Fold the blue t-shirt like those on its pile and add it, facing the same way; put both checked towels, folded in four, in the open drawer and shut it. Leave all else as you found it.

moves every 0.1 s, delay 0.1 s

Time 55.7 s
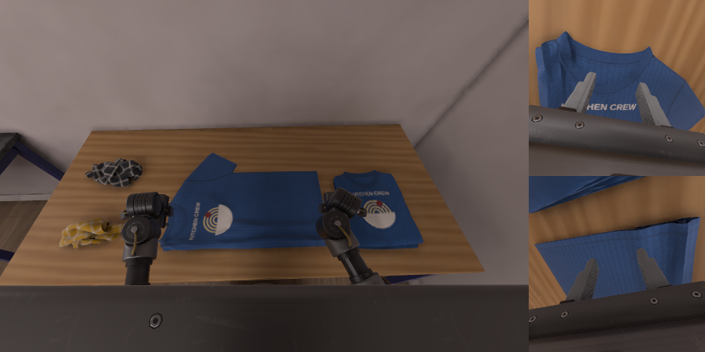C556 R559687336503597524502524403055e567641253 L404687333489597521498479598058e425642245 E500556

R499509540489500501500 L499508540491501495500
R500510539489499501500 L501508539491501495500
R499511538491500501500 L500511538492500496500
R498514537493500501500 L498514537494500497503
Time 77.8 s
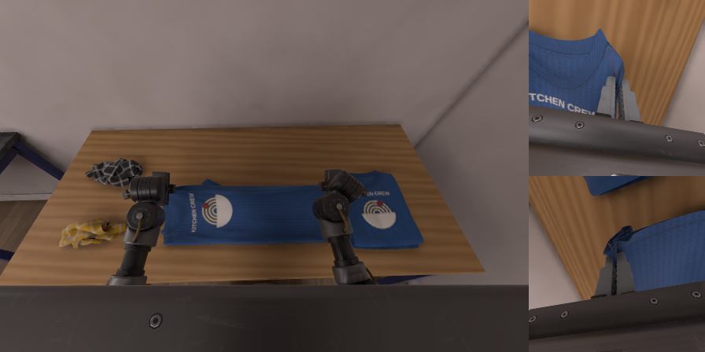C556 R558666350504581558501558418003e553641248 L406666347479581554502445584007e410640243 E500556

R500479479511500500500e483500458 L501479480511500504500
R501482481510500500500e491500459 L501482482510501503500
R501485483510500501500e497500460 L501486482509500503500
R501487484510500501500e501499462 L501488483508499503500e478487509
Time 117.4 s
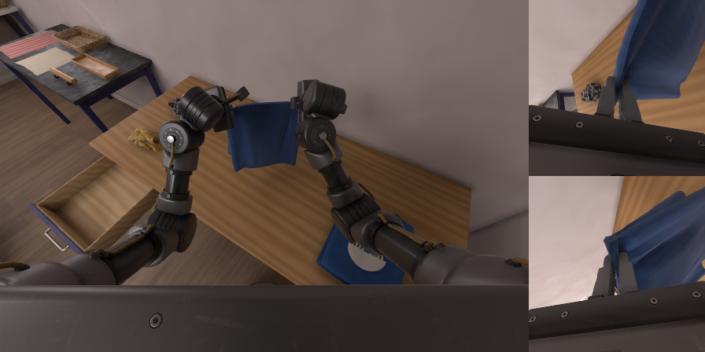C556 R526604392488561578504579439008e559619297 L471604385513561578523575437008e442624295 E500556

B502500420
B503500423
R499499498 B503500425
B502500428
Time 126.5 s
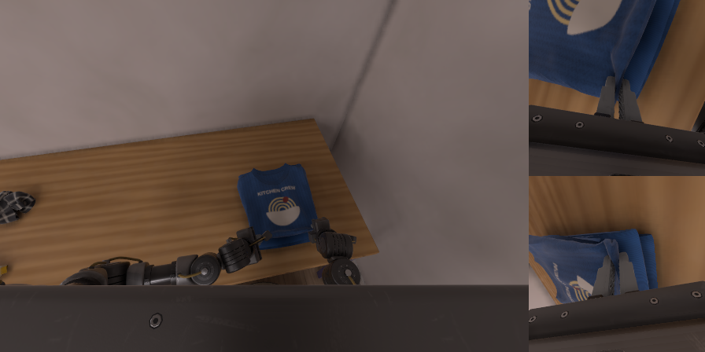C556 R547692318496584554518554417009e562640213 L494692307529584546528538412018e405634263 E500556

R500495499 L500494499
R500496500500500500500 L500496499
hold
R500500500
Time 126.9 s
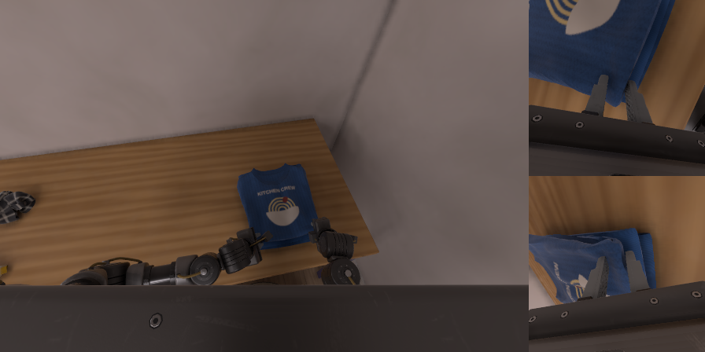C556 R547691318496585553517553417026e562640212 L494691306529585545528537412026e404634262 E500556

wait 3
R500500500
R501500500 L501500501
hold
hold
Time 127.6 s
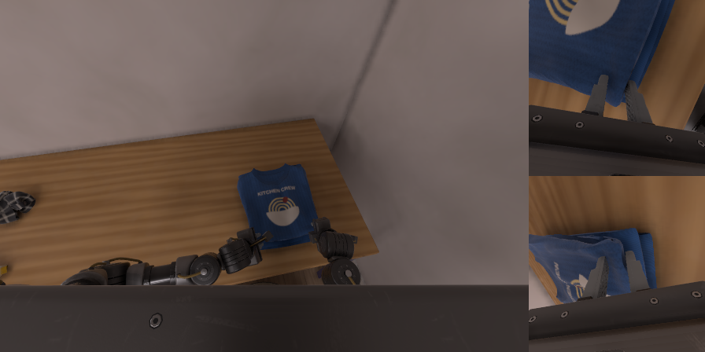C556 R547691318496585553517553417026e562640212 L494691307529585545528537412026e405635262 E500556

hold
hold
R500491493500500500503 L498490495500500500503e495497504
R500481487500500500506 L496481491500500500506e491495506
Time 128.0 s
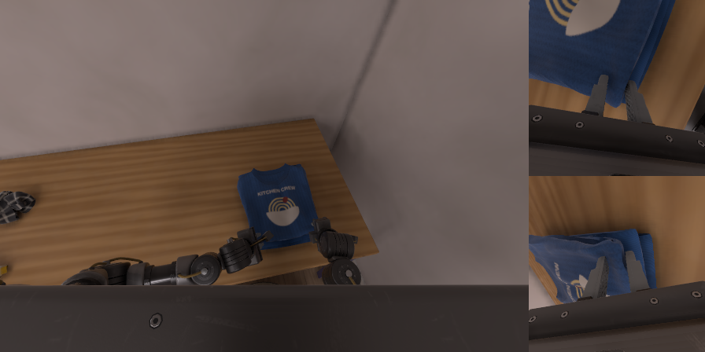C556 R547688315496585553517553417026e562639211 L494688305529585545528537412026e404634263 E500556

R500478487 L493479489e489494506
R502480489500499499507 L491480489500500500504e488493509
R506483492500497497500 L486482490500497499500e488490517
R511485496500495494504 L482484490499493498504e492486529
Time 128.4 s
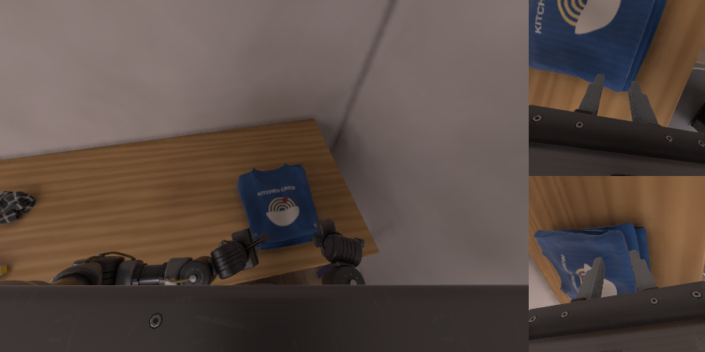C556 R549679311497585553522553418041e564638208 L489679301529584546532537412040e399631268 E500556

R512488498500495493500e506502507 L481488490499493498500e499483537
R511492499500496495500 L482492493499495499500e506486533
R511494500500497496500 L483494495499496500500e510495517
R512494500500498496500 L484495494499496500500e509513482
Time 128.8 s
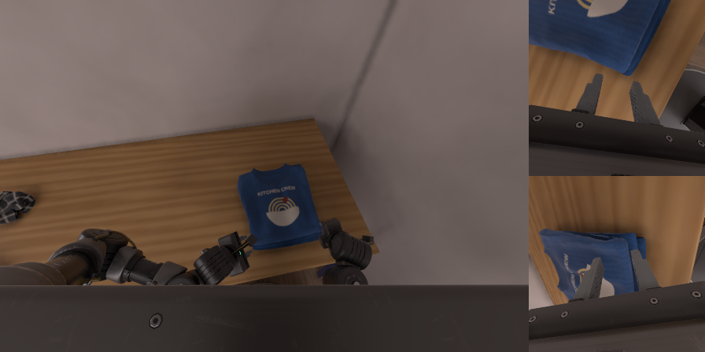C556 R554676311500585553530551419041e567639209 L482675297527584546538535414040e400625280 E500556

R511494499500497496500 L486495493499496499500e503528439
R508495499 L486497494500497500500e499525433
R504498500500499499500 L489500498501498501500e500511462
Le502503488
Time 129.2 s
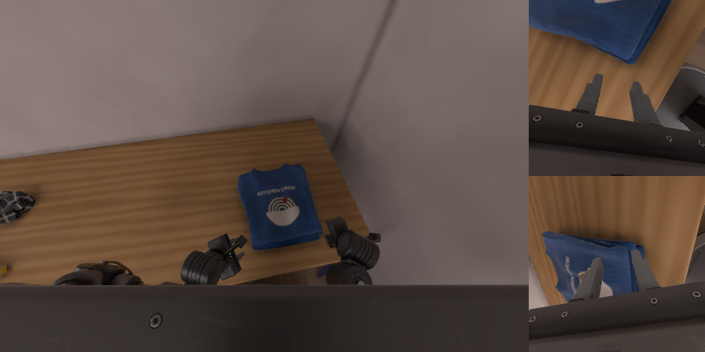C555 R557674311502584553534550420041e568639212 L476674295526585546542533415040e400634260 E500556

R501501502
hold
hold
R501500507499501500504 L497500506500500501504e495497502
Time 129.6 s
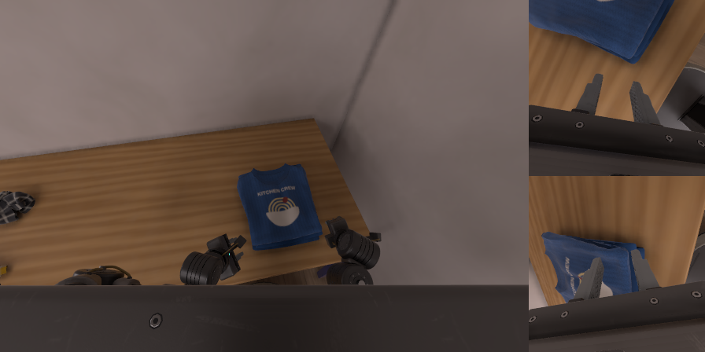C556 R557674311502585553534549420041e568639211 L476674296525585547542534416040e400634259 E500556

R503501515498502500500 L495500514500501503500e486494501
R504501520498502500500 L495501519499501503500e483495490
R504501521498502500508e497505528 L495501518498501503504e488502468
R504501520498501500500 L494500517499502504500e503510448
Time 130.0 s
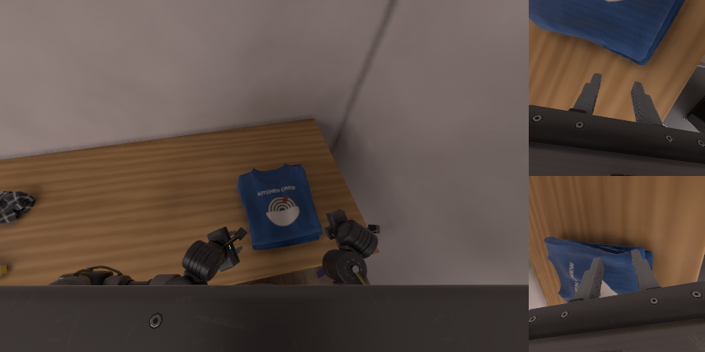C556 R559674319503586550532547418043e566642221 L474674303521587545539535415048e395633253 E500556

R503501518497501500500 L492500516499502504500e521515444
R504502519497502500500 L491502516499501504500e532515453
R505503522497502501504 L491503519499501504504e535512469
R504504529497503501500 L490504527499502505500
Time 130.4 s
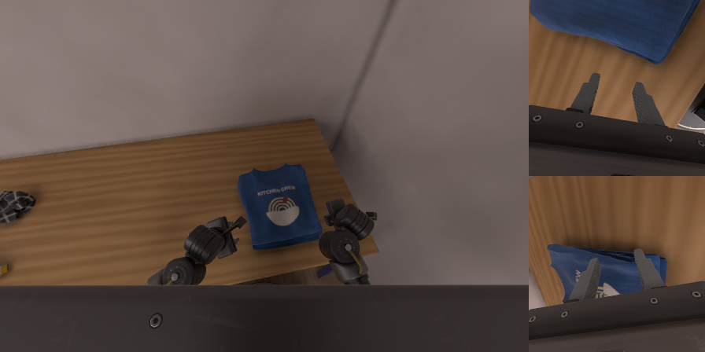C556 R560675328504588547530544415053e567643235 L471675311517589543535535413052e407639234 E500556

R502504536496503500504 L488505534498502506504
R501505539496503501500 L488506537498502507500
R501506538496503501504 L489505538498502508504
R498506537495503501500 L489505537498502508500
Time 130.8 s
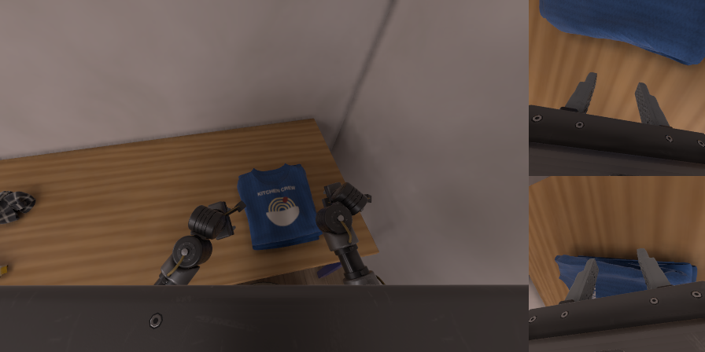C556 R561678346505591541525538411061e561641252 L466678328508592539527536411060e421642239 E500556

R497507537495504500500 L490507537498502507500
R496510539495503500500 L491510539496501505500
R494514541495501501500 L492513541493501503500
R492518544495501502500 L493518544492501502500
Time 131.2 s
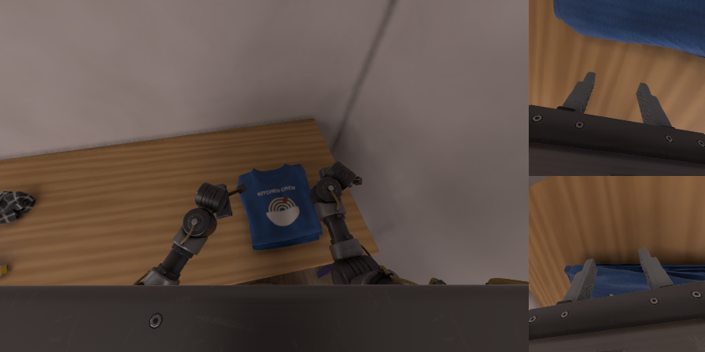C556 R559683364505594532521531407061e552635271 L462683346503595531523530407060e431641254 E500556

R491522545495501501500 L494522545492502502500
R491524542495500501500 L495524543493502502500
R492524537495500501500 L497523538493501502500
R494520527495501501500 L499519528493501502500
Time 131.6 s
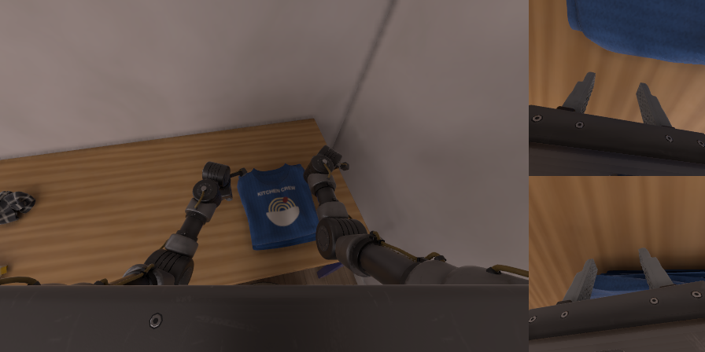C556 R555694381504597524520523405061e546622293 L460694363501598519520519404060e440635274 E500556

R496515517496501502500 L500515518493501502500
R496510507 L503510508
R494506500 L506506503499500500500
R492504497500500500500 L507504500
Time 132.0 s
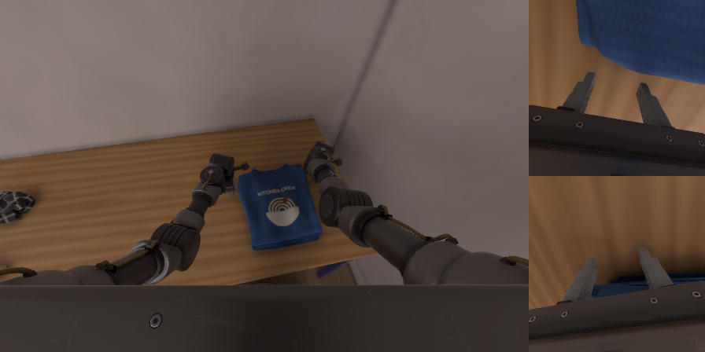C556 R553698384503598521519520404061e548614303 L462698367500599514519514403060e443629285 E500556

R490502498 L508502501
R491501499 L508501502
R493501499 L508501502
R493500499500500501500 L508500502
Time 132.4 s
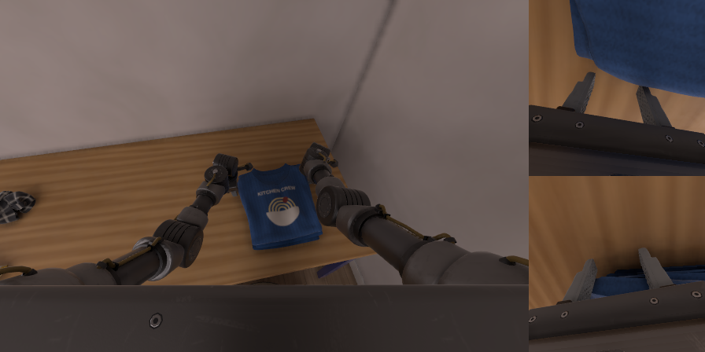C556 R549699383502598521519520404061e546613303 L465699367500599514519514403060e445628286 E500556

R493499498 L508499501500500499500
R493500498 L508500501
R493500498 L507500501
R493500499 L507499502
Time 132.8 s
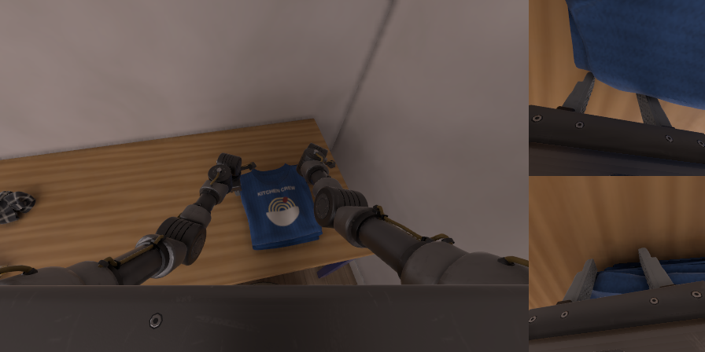C556 R546699383502598521519520404060e544613302 L469699368501599514519514403060e447627288 E500556

R494500499 L507500501
L505500500
R497500499
R497500499500500501500
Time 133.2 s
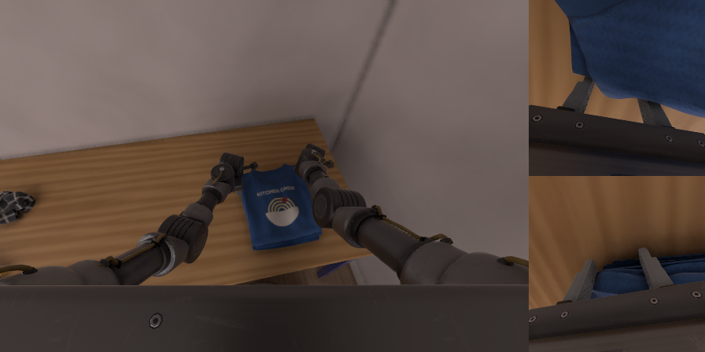C556 R545699383502598521519520404061e544613302 L470699368500599514520514403060e447626288 E500556

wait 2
R497500499500500501497
R498500499500500501509 L502499500
R503500500 L497499499
R510499502 L492499498
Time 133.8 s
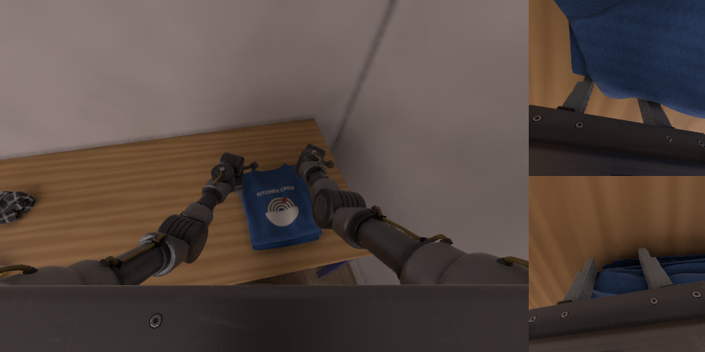C556 R546699383502598521519521404060e544614302 L469698368500599514519514403060e447627288 E500556

R514498502500501500500 L487498497
R514496502500501499500 L487495497
R514486499501500499500 L487486494502500500500
R513474495503500499500 L488475490504500501500
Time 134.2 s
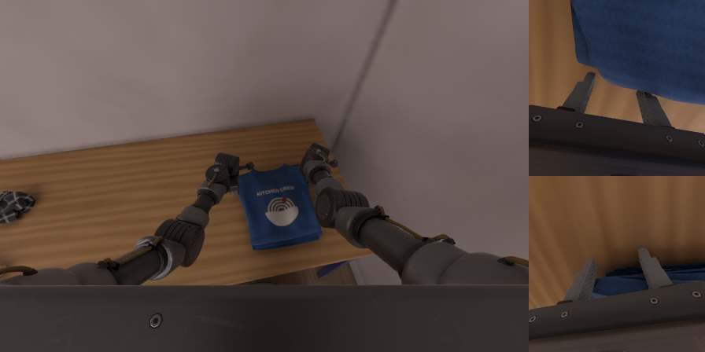C556 R552696383503598522519521404060e546615300 L464695366501599515519515403060e443630283 E500556

R511466489503500499500 L489467485505500501500
R509464486503500499500 L490465483505499500500
R506472485503499499500 L490472484504494498500
R504481486503498499500 L488480486503489497500
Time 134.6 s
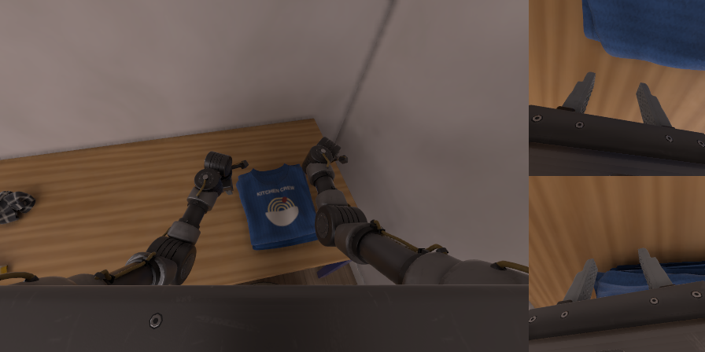C556 R556682378504596527520526405060e547624291 L459682360501597523523522405060e438635274 E500556

R504485486502498498500e514515482 L488484487503486497500
R504485485502498498500 L488486488504486497500
R504486484502497499500 L487486487504486497500
R504486483503497499500 L487486486504486496500
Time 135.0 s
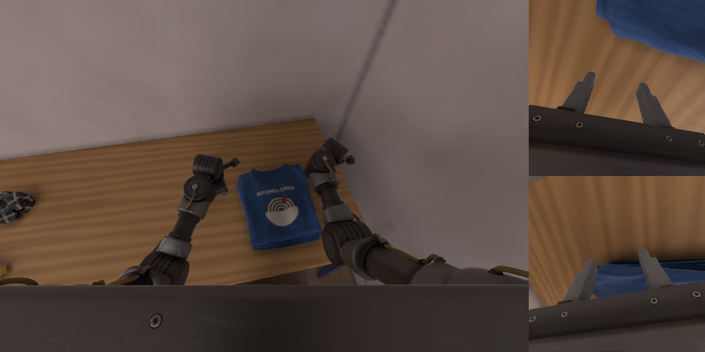C556 R557675372505595531524529407060e553630283 L454675354500596528543525413060e434638265 E500556

R504487482503498498500 L487488487504486496500
R505489483502498498500 L487489488503486496500
R505490483502497499500 L486490488503487497500
R505491482502497499500 L485491489504487497500
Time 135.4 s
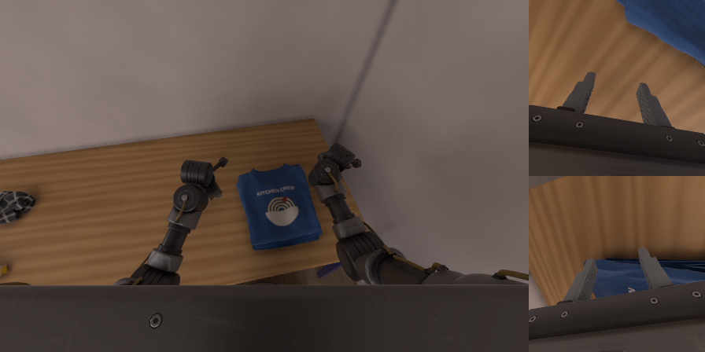C556 R559670364506593535528532410060e564634277 L448670349499594533562527426060e428640259 E500556

R504492480502498499500 L485492488504486497500e479501489
R504493479503498499500 L485492488504486496500e478500490
R505494479503497499500 L485494488504486496500e480500488
R505495478502497498500 L484495489504486497500
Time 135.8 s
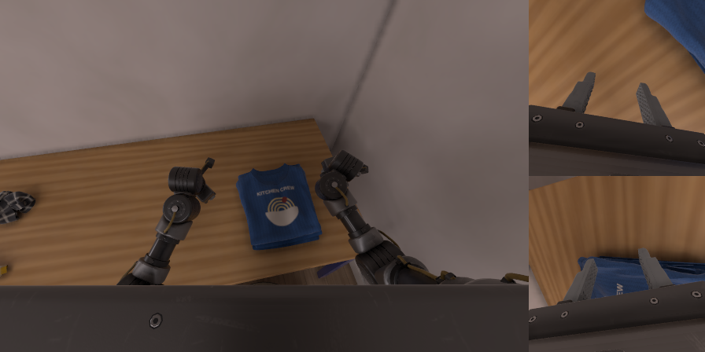C556 R561667356506592539531535412060e577636270 L442667344497592538576527440060e419640253 E500556

R505497478502498498500 L483497490503487497500
R504499478502498499500 L484498490503488497500
R502499486 L491499494502492498500
L497500498
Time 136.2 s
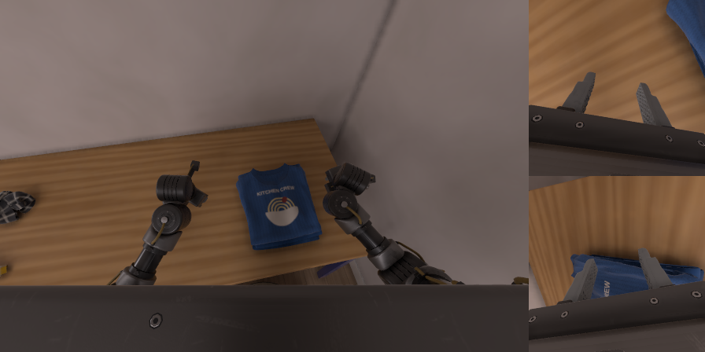C556 R563665346507590542535537414060e587635265 L435665340493590542587526458060e412640249 E500556

hold
hold
hold
hold
